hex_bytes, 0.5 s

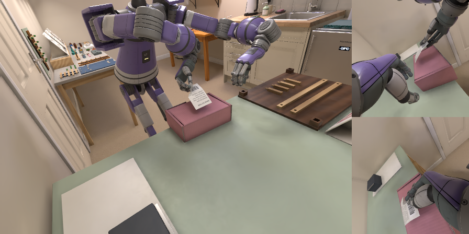R 16 314 683, 33 33 -88, -84 54 -11, 0, tips 13 48 123, 22 52 125, 4 55 125, -13 49 122. L 224 328 697, -21 96 -16, 76 26 59, 47, tips 15 -16 124, 21 -77 125, 4 -77 125, -12 -78 121. Base. Camera 1261, -8 56 83, 99 14 0

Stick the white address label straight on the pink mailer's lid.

8008008008077FF7F5FE78008008008008008008008008008008008008047ED7FA800800800843800800800800800800800800800800800800800800800
